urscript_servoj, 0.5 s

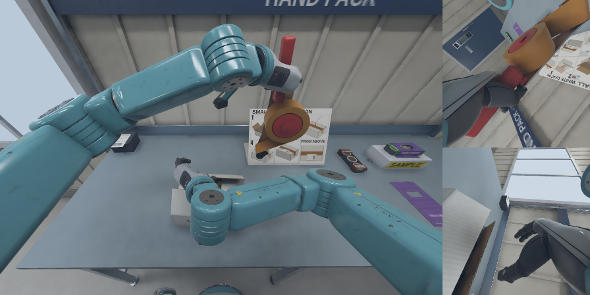R joints 65 6 -87 122 -2 -96 21, 414 68 256, 74 -24 -62, 44 88 17, 80, tips 15 -1 124, 21 94 126, 4 94 125. L joints 94 7 -69 96 41 -51 -48, 535 -149 505, 96 -24 -12, 26 94 23, 0, tips 45 -69 100, 19 -31 88, 6 -30 78. Torso joints 407. Base. Head 0 42. Camera 122 0 620, 74 0 -67, 0 -100 0
servoj([1.1349, 0.1082, -1.5154, 2.1325, -0.0377, -1.6794, 0.3661]) # right
rq_move(43) # right
set_thumb([0.015, -0.001, 0.124]) # right
set_index([0.021, 0.094, 0.126]) # right
set_middle([0.004, 0.094, 0.125]) # right
servoj([1.6340, 0.1253, -1.2085, 1.6813, 0.7155, -0.8917, -0.8326]) # left
rq_move(255) # left
set_thumb([0.045, -0.069, 0.100]) # left
set_index([0.019, -0.031, 0.088]) # left
set_middle([0.006, -0.030, 0.078]) # left
set_torso([0.407])
set_base([0.000, 0.000, 0.0000])
set_head([0.0003, 0.7329])

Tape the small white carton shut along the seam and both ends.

servoj([0.9708, 0.1114, -1.4076, 2.1196, -0.1591, -1.6842, 1.0860]) # right
rq_move(42) # right
set_index([0.021, 0.094, 0.125]) # right
servoj([1.6349, 0.1252, -1.2060, 1.6809, 0.7225, -0.8942, -0.8302]) # left
set_thumb([0.040, -0.083, 0.083]) # left
set_index([0.019, -0.030, 0.087]) # left
set_middle([0.006, -0.031, 0.069]) # left
set_base([0.000, 0.000, 0.0005])
